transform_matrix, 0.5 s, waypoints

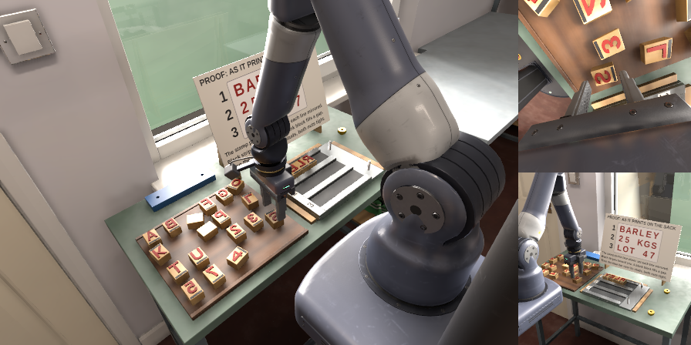R 385 13 57, 1 -1 -100, 99 -13 1, 49. Base. Camera -56 364 621, 63 -46 -63, -64 -77 -8
matrix: 0.128 0.992 0.006 0.385 0.992 -0.128 -0.008 0.013 -0.008 0.007 -1.000 0.057; gripper: 0.049
base: 0.000 0.000 0.000

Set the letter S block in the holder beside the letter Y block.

matrix: 0.136 0.991 0.004 0.386 0.991 -0.136 -0.004 0.014 -0.003 0.004 -1.000 0.030
